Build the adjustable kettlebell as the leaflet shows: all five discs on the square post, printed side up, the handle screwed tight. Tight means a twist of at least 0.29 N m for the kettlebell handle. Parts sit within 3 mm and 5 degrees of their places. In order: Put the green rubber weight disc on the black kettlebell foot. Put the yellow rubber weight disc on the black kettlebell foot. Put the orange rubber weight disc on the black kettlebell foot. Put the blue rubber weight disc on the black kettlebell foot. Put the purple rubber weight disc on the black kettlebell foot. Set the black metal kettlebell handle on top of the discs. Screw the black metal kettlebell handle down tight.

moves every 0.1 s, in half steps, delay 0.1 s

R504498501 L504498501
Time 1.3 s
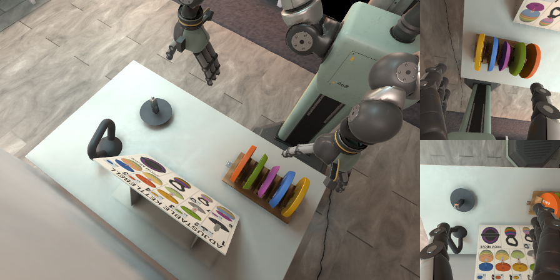C565 R492640376501600499588499452126t500425645i523574647m500574647r477574647e537567438 L571644302499600501412499548126t500576645i523426647m500426647r477426647e650569315

Rt500498499i500503499m500503499r500503499
Rt500490494i500510495m500510495r500510495
Rt500481487i500520489m500520489r500520489
Rt500476482i500524484m500524484r500524484
Rt500480484i500519486m500519486r500519486
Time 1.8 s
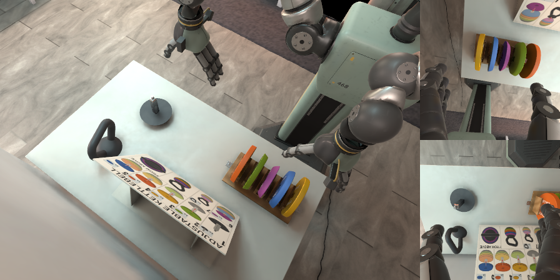C565 R493640376501600499588499452126t500414638i523587640m500587640r477587640e537567438 L572644302500600501412499548126t500576645i523426647m500426647r477426647e650569315

hold
Rt500494494
hold
hold
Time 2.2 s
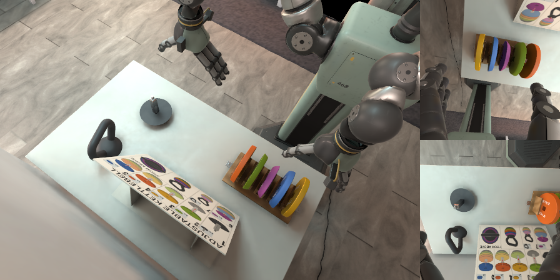C565 R493640376501600499588499452126t500398625i523601630m500601630r477601630e537567438 L572644302499600501412499548126t500576645i523426647m500426647r477426647e650569315

R502494500 L502496502
R502486500e498490498 L502488502e496490499
R504476503e496478497 L504476501e496478499
R504466503e496466499 L504466501e498468498
R504456501e499460496 L504458501e496460501
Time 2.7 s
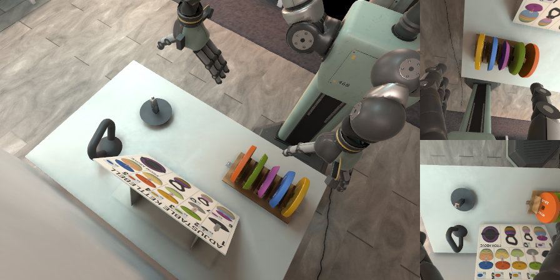C565 R492637376501600499588499452126t500398625i523601630m500601630r477601630e537564438 L571641302499600501412499548126t500576645i523426647m500426647r477426647e649566315

R504448501e501454494 L504448501e495456505
R504446501e503454492 L504446501e495456507
R504452501e501456494 L504452503e495458503
R502454500e499456496 L504454503e495458503
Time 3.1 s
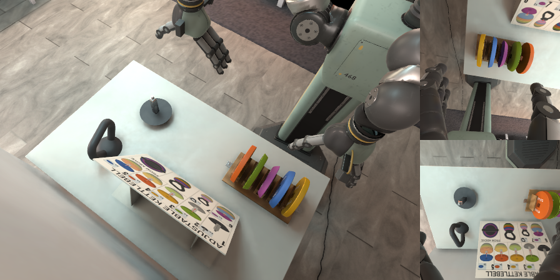C565 R493626376501600499588499452126t500398625i523601630m500601630r477601630e538552437 L572630302499600500413499548126t500576645i523426647m500426647r477426647e649554316

R502454500e499458496 L502456500e496458501
R504454501e499458496 L502456500e496460501
R504458501e496460497 L504460501e496462499
R504458503e496460497 L504458501e496460499
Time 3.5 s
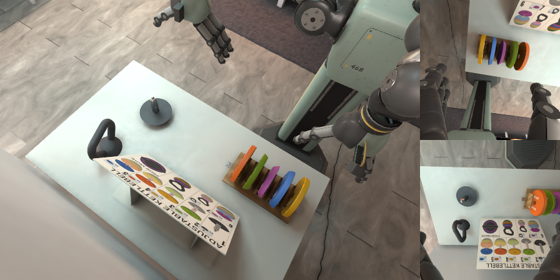C565 R492617376501600499588499452126t500398625i523601630m500601630r477601630e538545437 L571621302499600500412499548126t500576645i523426647m500426647r477426647e649547316

R504456503e498458498 L504456501e496460501
R504456501e499458496 L504456503e496460501
R504456501e499458496 L504458503e496460501
R502456500e497458495 L504458501e496460499
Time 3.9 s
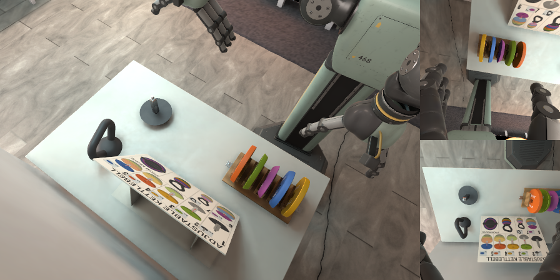C565 R493608376501600499588499452126t500398625i523601630m500601630r477601630e538536437 L571612302499600501413499548126t500576645i523426647m500426647r477426647e649538316

R502458500e496460497 L504458501e496460499
R504456501e497458495 L504456501e496460501
R504454501e499458496 L504456501e496460501
R504456503e498460498 L504458503e496462501
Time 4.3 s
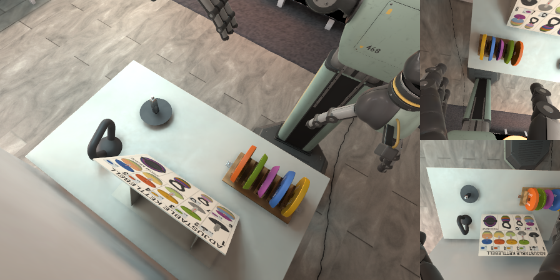C565 R492599376501600499588499452126t500398625i523601630m500601630r477601630e538527437 L571603302499600501412499548126t500576645i523426647m500426647r477426647e649529316

R504462503e496462499 L504462503e496462499
R504470501e492464501 L504470501e497464493
R504480501e492476501 L504480501e497476493
R504490501
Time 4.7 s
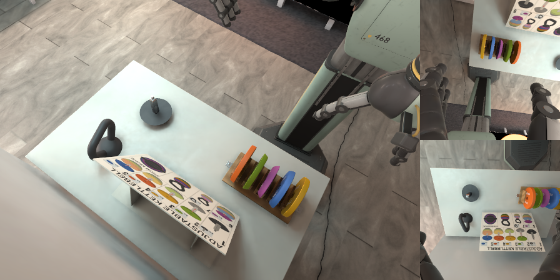C565 R492591376501600499588499453126t500398625i523601630m500601630r477601630e537518438 L572595302499600500412499548126t500576645i523426647m500426647r477426647e650520315

hold
hold
L504496501
hold
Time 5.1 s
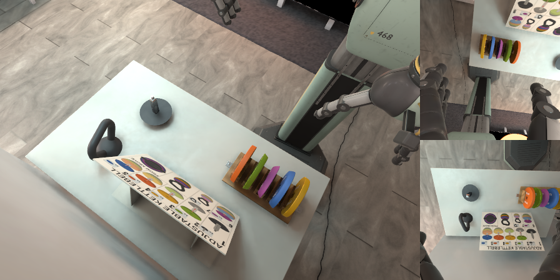C565 R492590376501600499588499452126t500398625i523601630m500601630r477601630e537517438 L571594302500600501412499548126t500576645i523426647m500426647r477426647e650519315

hold
B501494501
B504483504
B506471506
B508461508
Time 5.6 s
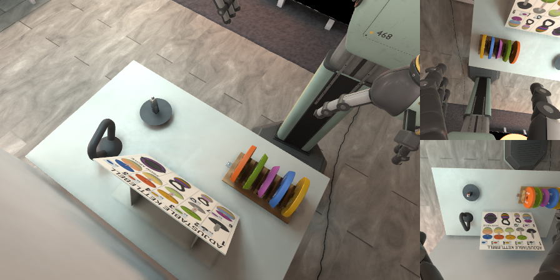C565 R491589376500600500588500453126t500398625i523601630m500601630r477601630e534517438 L571594302499600501412499548126t500576645i523426647m500426647r477426647e647519316

B510453509
B511449510
B511448511
B511450511
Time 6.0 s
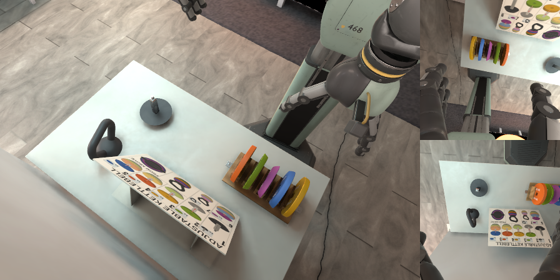C565 R471590377501600499589499455126t500398625i523601630m500601630r477601630e514517441 L552594306500600501411499546126t500576645i523426647m500426647r477426647e630519322

B510454510
B509462508
B507471506
B504482503
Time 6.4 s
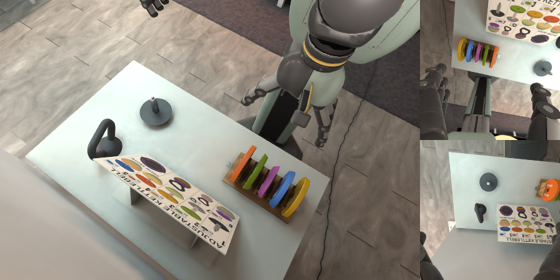C565 R452590378501600499591499458126t500398625i523601630m500601630r477601630e493517443 L535594309500600500410499543126t500576645i523426647m500426647r477426647e613519326

hold
hold
hold
hold
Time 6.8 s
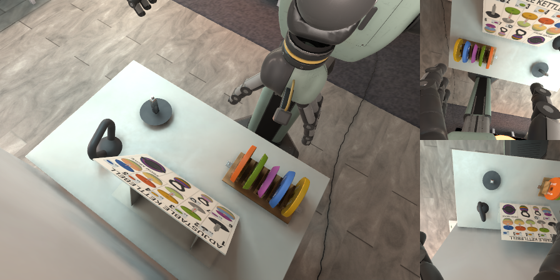C565 R447590378501600499591499458126t500398625i523601630m500601630r477601630e488517443 L531594310500600500409499542126t500576645i523426647m500426647r477426647e609519327

hold
hold
hold
hold
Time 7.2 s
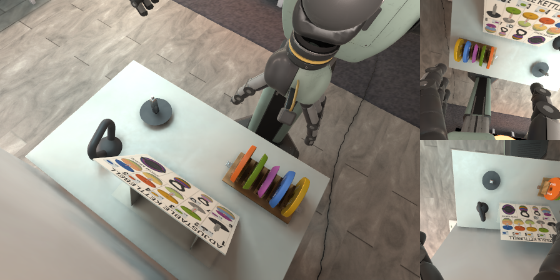C565 R447590378501600499591499458126t500398625i523601630m500601630r477601630e488517443 L531594310500600500409499542126t500576645i523426647m500426647r477426647e608519328

hold
hold
R511506498500496500500t500501502i500497502m500497502r500497502 L506506503t500498500i500502500m500502500r500502500
R515518496500492500500t500504505i500494504m500494504r500494504e498502500 L506516503t500494500i500506500m500506500r500506500
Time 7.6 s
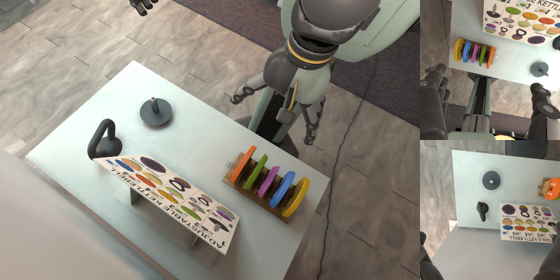C565 R448590378501600499591499458126t500398625i523601630m500601630r477601630e488517443 L532594310499600500409499542126t500576645i523426647m500426647r477426647e609519328

R524534492500486500500e493506505 L507528505500502500500t500491500i500509500m500509500r500509500
R535544488500480500500t500506505i500494503m500494503r500494503 L511538506500504500500t500490500i500510500m500510500r500510500
R543552483500478500500t500504503i500499500m500499500r500499500 L517544507t500490500i500510500m500510500r500510500
R545556483500476502500t500509506i500497502m500497502r500497502 L517548505500502500500t500492500i500510500m500510500r500510500
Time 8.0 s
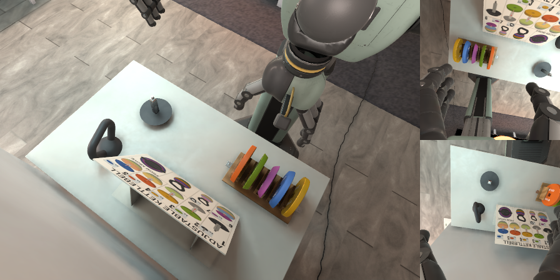C565 R453597376501600500595499468126t500402629i523595634m500595634r477595634e487519445 L533600310500600500410500544113t500567645i523436647m500436647r477436647e610521324

R547556484500476502500t500503502i500499501m500499501r500499501 L515548507500504500500t500494500i500510500m500510500r500510500
R545556483500476500500t500504503i500497502m500497502r500497502 L515546507t500494500i500511500m500511500r500511500
R543556485500476500500t500509505i500494503m500494503r500494503 L515546507500502502500t500493500i500511500m500511500r500511500
R541558485498474500500t500516509i500491505m500491505r500491505 L515548507500504502500t500492500i500511500m500511500r500511500
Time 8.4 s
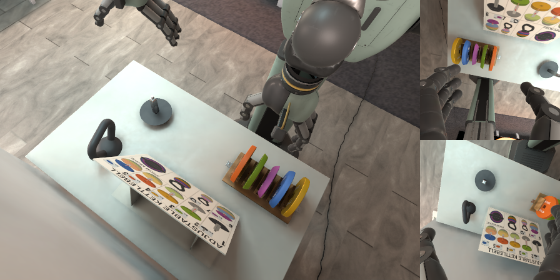C565 R462610372500600500599500486126t500407633i523592635m500592635r477592635e481523445 L536611311500600500411500545093t500559646i523448647m500448647r477448647e612525318

R539560486498474500500t500499500i500500499m500500499r500500499 L517548507t500492499i500511500m500511500r500511500
R536562490500472500500t500493496i500504498m500504498r500504498 L515548507500504500500t500491499i500511500m500511500r500511500
R532564493500472500500i500505497m500505497r500505497 L515548507t500491500i500512500m500512500r500512500
R525566496500470500500 L515546507500502500500t500490500i500512500m500512500r500512500
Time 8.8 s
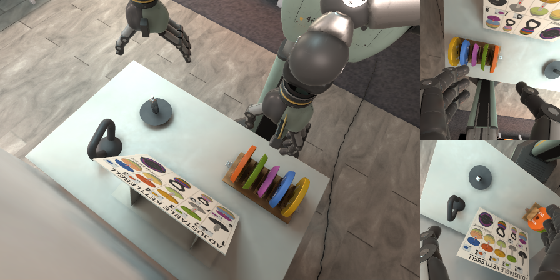C565 R470623369500600500600500505126t500412637i523589636m500589636r477589636e476527441 L538622313499600500412499548071t500550645i523461647m500461647r477461647e613529312

R516568501500470500500 L515548507500504500500t500490500i500512500m500512500r500512500
R509570506500470500500 L515546507t500490500i500507500m500507500r500507500
R502570512500470500500 L515548507500502500500t500489500i500506500m500506500r500506500
R495568517500470500500 L515548507500504500500t500489500i500504500m500504500r500504500
